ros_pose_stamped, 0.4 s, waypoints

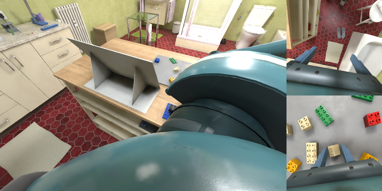R 156 -619 25, 12 -36 -93, -95 -32 0, 45. L 611 239 317, 0 0 -100, -25 97 0, 110. Base. Head -48 49. Camera 81 -58 463, 44 -48 -76, -74 -67 0
right_pose: {position: {x: 0.1561, y: -0.6195, z: 0.0247}, orientation: {x: 0.798, y: -0.571, z: 0.155, w: 0.112}}
right_gripper: {position: 0.0448}
left_pose: {position: {x: 0.6107, y: 0.2386, z: 0.3173}, orientation: {x: -0.129, y: 0.992, z: 0.000, w: 0.002}}
left_gripper: {position: 0.1100}
base: {forward: 0.0000, left: 0.0000, turn_left: 0.000}
head: {pan: -0.838, tilt: 0.862}

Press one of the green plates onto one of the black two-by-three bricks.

right_pose: {position: {x: 0.1764, y: -0.6305, z: 0.0656}, orientation: {x: 0.818, y: -0.545, z: 0.152, w: 0.101}}
right_gripper: {position: 0.0478}
base: {forward: 0.0001, left: 0.0000, turn_left: 0.000}
